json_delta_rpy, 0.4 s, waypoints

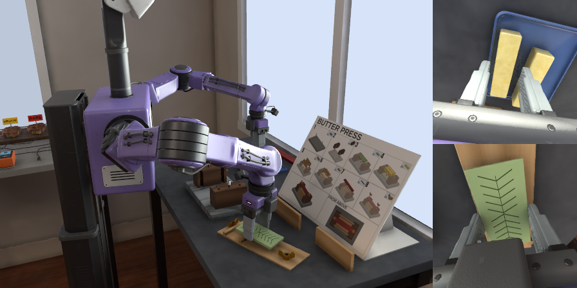R 400 -259 40, -7 8 -99, -77 -64 0, 63. L 537 296 76, 0 0 -100, 25 -97 0, 42. Base. Camera 163 -1246 651, 13 93 -33, 99 -14 -3

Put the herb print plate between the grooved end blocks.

{"right": {"position": {"x": -7.2, "y": 33.9, "z": 89.4}, "rotation": {"roll": -0.8, "pitch": -0.1, "yaw": -2.8}, "grip": 0.62}, "left": {"position": {"x": -0.3, "y": -0.1, "z": 0.4}}}
